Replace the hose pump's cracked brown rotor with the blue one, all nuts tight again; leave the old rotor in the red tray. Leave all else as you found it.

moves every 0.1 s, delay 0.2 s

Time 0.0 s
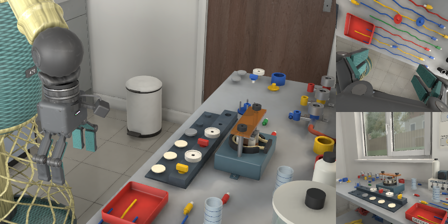C526 R450617436500600500465500406112e388497518

hold
B500500505
B500500519
R501500501 B500500536
R503500503 B500500551
R503499503 B500500561
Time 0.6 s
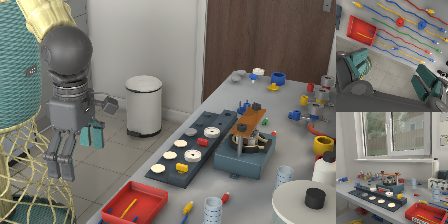C526 R460617442500600501471501404112e393497521

B500500564
R500499501 B500500562
B500500555
B500500541
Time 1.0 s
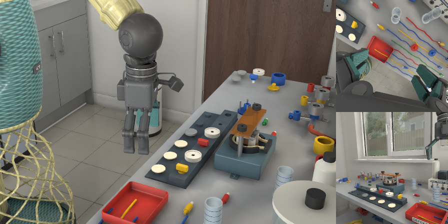C526 R489617465499600500486500401112e408497530

B500500524
R498499498
R497500497
hold
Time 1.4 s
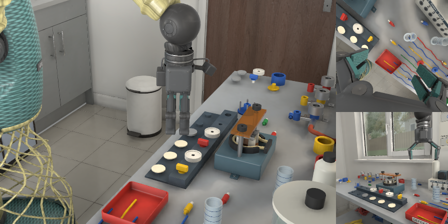C526 R505617482499600500497500400112e419497540

hold
hold
R502494503500505500500
R506489508500510499500
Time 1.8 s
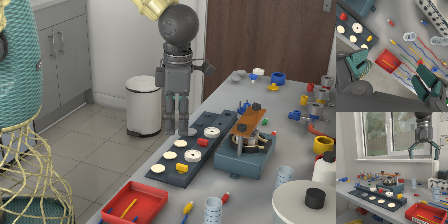C526 R504617481499600500497500400112e419497540

R517488520500512499500
R527490531500512500500
R534496538500511500500
R536501540500511500460
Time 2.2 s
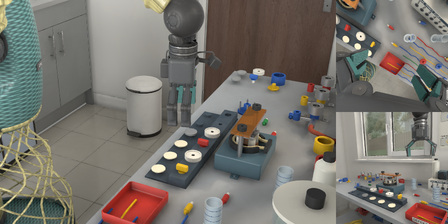C526 R509613487500600500482501402112e421497545

R536504541500512500460
R535506541500512500460
R536508541500511499460
R536509540500511499465e524519530
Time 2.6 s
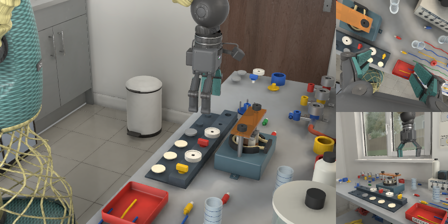C526 R526614506500600500463500407078e433503561

R535510540500511500500
R534513540501511500500
R529516533501512499500
R522518525500511499500
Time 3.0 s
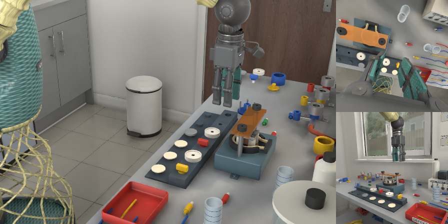C526 R542618523499600500448499415044e444512574

R513515515500509499500
R505511507500507500500
R501506501
hold
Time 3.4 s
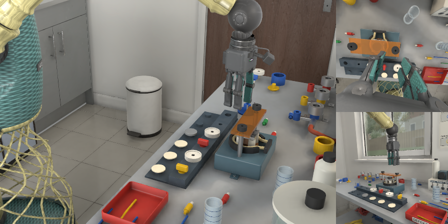C526 R548625531500600500437500422044e448518579

R500499500
hold
R499499500
hold
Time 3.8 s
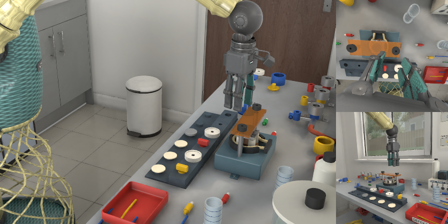C526 R548626531500600500436500423044e449519579

hold
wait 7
R502503498
R504508495501500499500
R505512493
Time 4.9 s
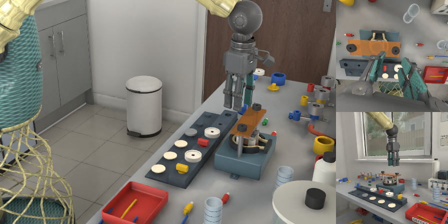C526 R548626531500600500436500423044e449519579

R506514492500500500500
R505516493
R504517494
R502517496
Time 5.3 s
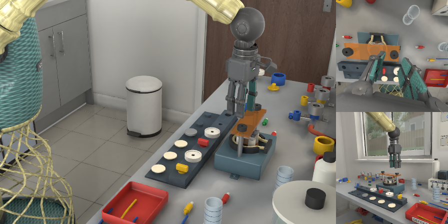C526 R550630528500600500436501423044e452521576

R501517498e507509500
R501516500e506508502
R500513501
R499508500
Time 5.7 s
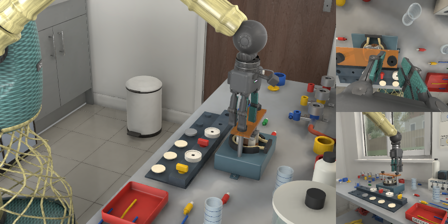C526 R551639526500600500436500423044e456526574

R499504500
hold
hold
R500500500500500500473
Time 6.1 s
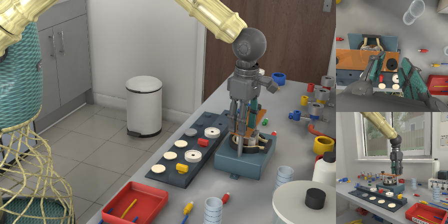C526 R551642526500600500436500423044e457527574

hold
hold
hold
hold
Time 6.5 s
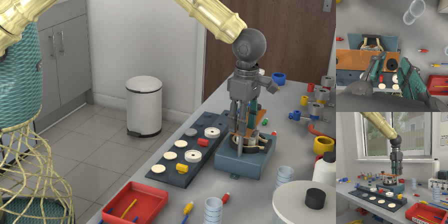C526 R551642526500600500436500423030e457527574

hold
R500499501500488500500
R500499501500475500500
R500499501500463500500
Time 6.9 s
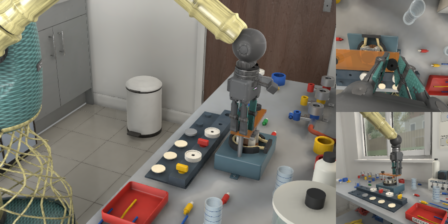C526 R551642526500600500437500422024e457527574

R500499501500455500500
R500499501500451500500
R500499501500451500500e493493472
R500499501500452499500
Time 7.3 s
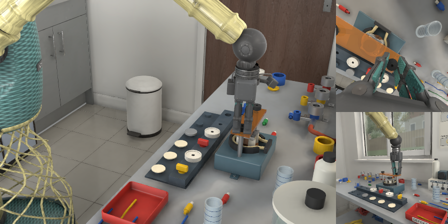C526 R551642526500600500500500400024e454524562

R500499501500451499500
R500499501500451499500
R500499501500452499500
R500499500500452499500
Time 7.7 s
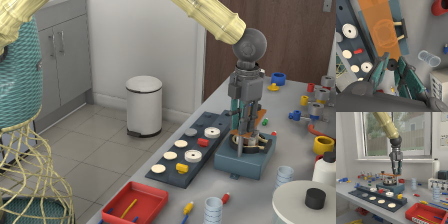C526 R551642526500600500559500420024e452522552

R500499500500452499500e493502471
R500499500500452499500
R500499500500452499500
R500499500500452499500
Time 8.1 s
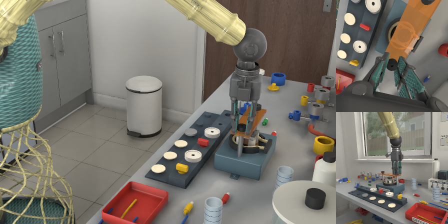C526 R552642526500600500599500488024e448523536

R500499500500453499500
R500499500500460499500
R500499500500469499500
R500499500500482499500
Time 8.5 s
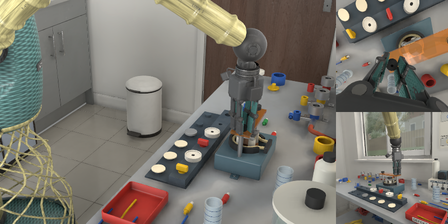C526 R552642526500600500588500548024e447525526

hold
hold
R499499500500513500512
R499499500500527500500
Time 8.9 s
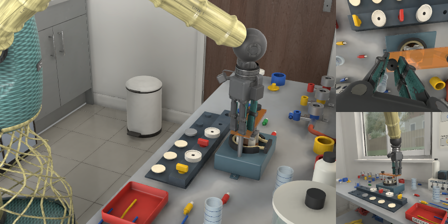C526 R552642526500600500575500566024e446527521

R500499500500540499500
R500500501500550499500
R500500501501555500500e507491536
R500500502501556500500
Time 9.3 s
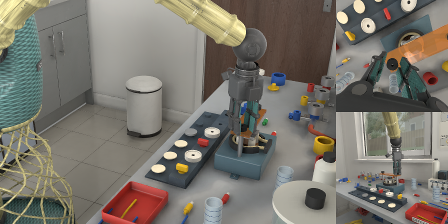C526 R551642526500600500596500526036e446525527

R500499501500556500500
R500499501500555501500
R500499501500555501500
R500500500500555500500
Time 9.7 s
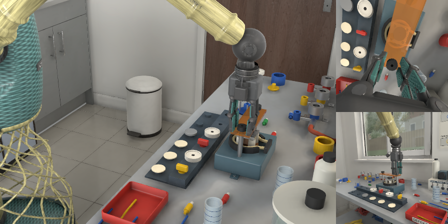C526 R551642526500600501578500437036e450522546

R500500500500556500500
R499499501500556500500e508506538
R500500501500556500500
R500500500501555500500
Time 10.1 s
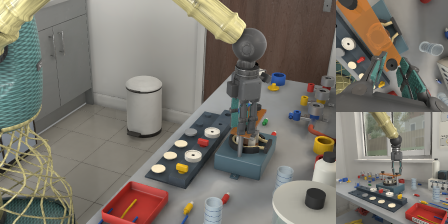C526 R551642526500600500505500400036e453523561

R499500499501555500500
R499500499500556501500e509513534
R500500501500556501500
R501500502500555500500
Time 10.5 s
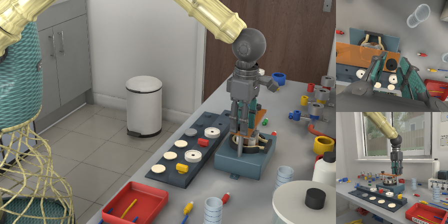C526 R551642525500600501429501429036e457528575

R499500500500555500500e508516529
R499500499500555500500
R500500501501556500500
R500500501501556500500e507519523
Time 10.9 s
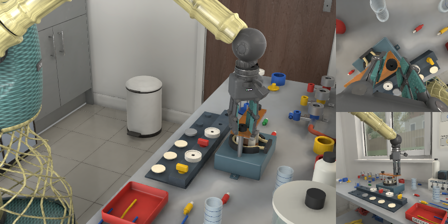C526 R551642525500600500400500504036e460534587

R500500500500555500500
R500500500500555501500
R500500500500556500500
R499500500500556500500e506518518
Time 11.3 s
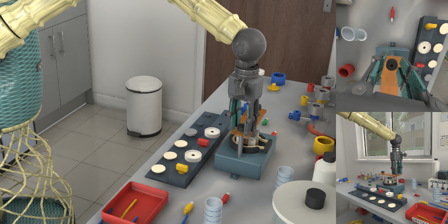C526 R551642526500600500436500577036e463542596

R499500500501555500500
R500500501501553500500
R500501500500544500500e501504503
R500500500500532500481
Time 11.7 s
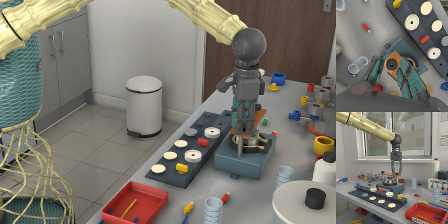C526 R551642526500600501513499599036e465549602

R500498500500508500500
R500500501500483500500e495482485
R499500500500463500500e489465468
R499499500500450500500e488465464
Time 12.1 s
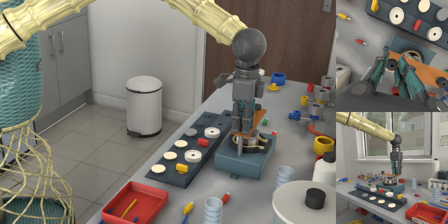C526 R551642526500600500528500596024e465546600

R500499501500444500500
R500499500500444500500
R500499500500444500500
R500499500500444500500
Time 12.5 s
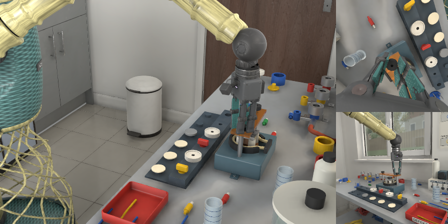C526 R551642526500600500452500588024e460534587

R500499500500444500500
R500499500500444499500
R500499500500444499500
R500499500500444499500
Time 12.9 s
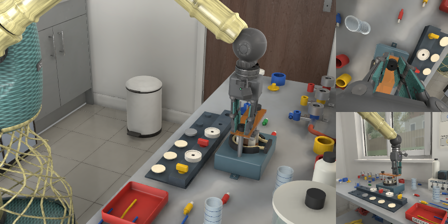C526 R551642526500600500403500523024e457527574

R500499500500444500500
R500499500500445500500
R500499500500445499500
R500499500500444500500
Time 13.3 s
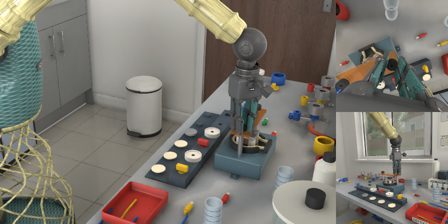C526 R551642526500600500418500443024e453523560

R500499500500444500500
R500499500500445500500
R500499500500445500500
R500499500500444500500
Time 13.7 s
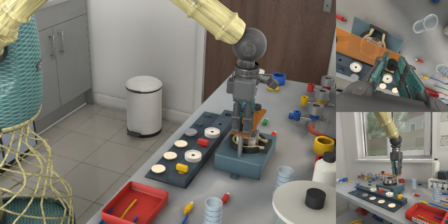C526 R551642526500600500487500401024e450522545

R500499500500444500500
R500499500500444499500
R499499500500445499500
R499499500500445499500
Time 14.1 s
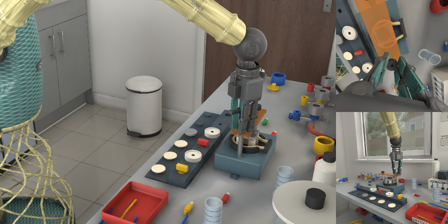C526 R552642526500600500565500424024e447524529

R500499500500444499500
R500499500500444499500
R500499500500444499500
R500499500500446499500
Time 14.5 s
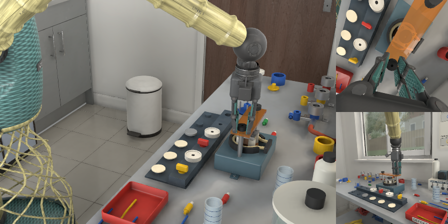C526 R552642526500600500599500488024e445528519

R500499500500455499500e497508486
R500500500500466499500
R500500500500481499500
R500500500500493499500
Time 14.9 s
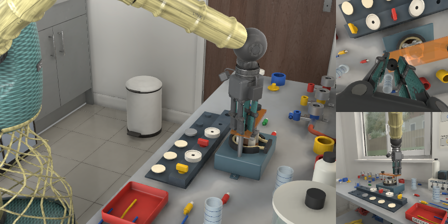C526 R552642526500600500579500561024e443534508

hold
hold
R499500500500513500512
R499500500500527500500
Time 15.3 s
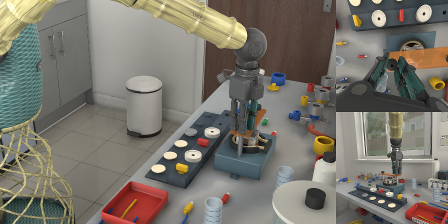C526 R552642526500600500575500566024e443534508

R500500500500541500500
R500499502500551499500
R500499502500555500500
R500499502500556500500
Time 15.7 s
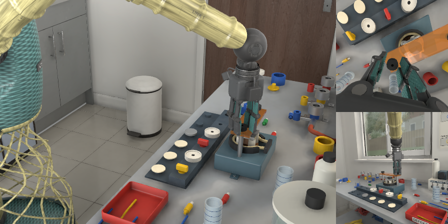C526 R552642526500600500599500516036e444530516

R500499501500556500500
R500499500500556500500
R499499500501555500500
R500500501501555500500
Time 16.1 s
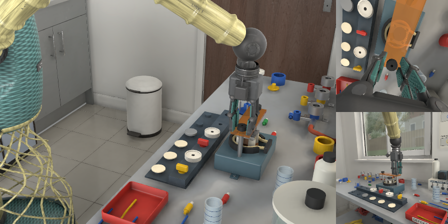C526 R552642526500600500578500437036e447524529

R500500501500556501500
R500500501500556501500
R499499500500555500500
R499499499500555500500
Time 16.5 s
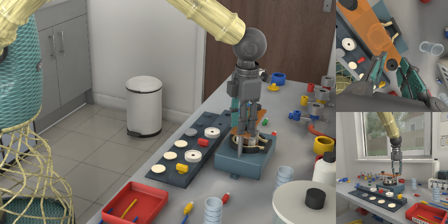C526 R552642526500600501516501401036e449522541

R499499499500556500500
R500500500500556500500
R500500501500555500500
R500500501501555500500
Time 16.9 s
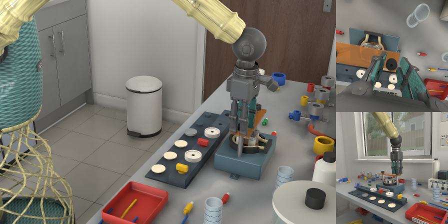C526 R551642526501600500429501429036e453523559

R500500500501556501500
R500500500500555501500
R500500500500555500500
R499500500500556500500
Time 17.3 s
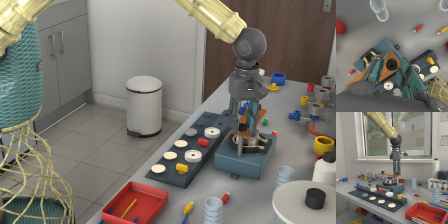C526 R551642526500600501400500495036e456526570

R499499500500556500500
R500500501500555500500
R500500501500555500500
R500500500501555500500
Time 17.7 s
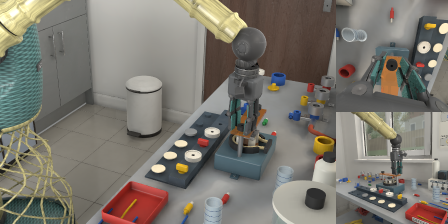C526 R551641526500600500437500577036e460533586

R499500500501555500500e508519523
R499500500500554500500
R500500501500545500500
R500500500500531501481
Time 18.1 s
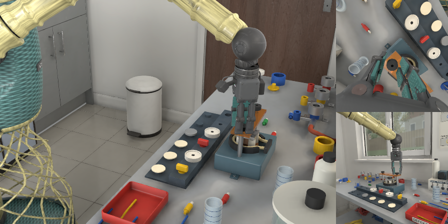C526 R551641525501600501504499600036e462539593

R500500499500505500500
R500501500500481500500
R499500500500461500500
R499500500500449500500e491475472
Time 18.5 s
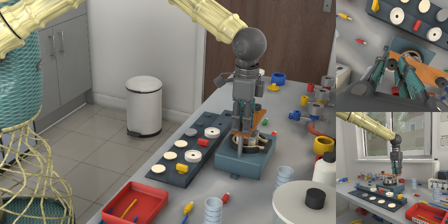C526 R551641526500600500526500596024e463542596

R499500500500445500500
R499500500500444500500
R500500500500443500500
R500500500500444500500
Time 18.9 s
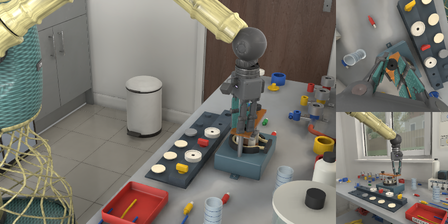C526 R551641526500600500450500587024e460533585

R500500500500444500500
R499500500500445499500
R499500500500444499500
R499500500500444500500
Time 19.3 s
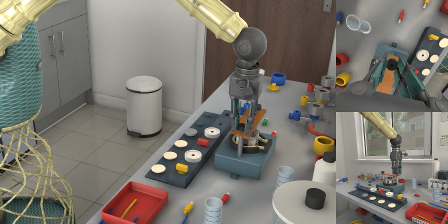C526 R551641526500600500402500521024e456526572

R499500500500444500500
R499500500500444499500
R499500500500445500500
R499500500500444500500
